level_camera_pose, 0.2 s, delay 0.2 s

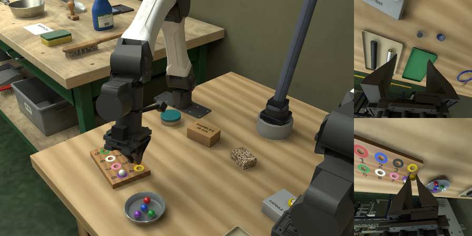R -97 551 691, -7 97 -21, 92 -1 -39, 15. L 245 488 394, 0 100 3, 76 2 -65, 75. Camera 599, 0 53 85, 100 0 0
R476638423493597479592499461015 L561622348500600503576502435075

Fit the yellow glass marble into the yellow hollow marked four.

R476640423494598482592499461013
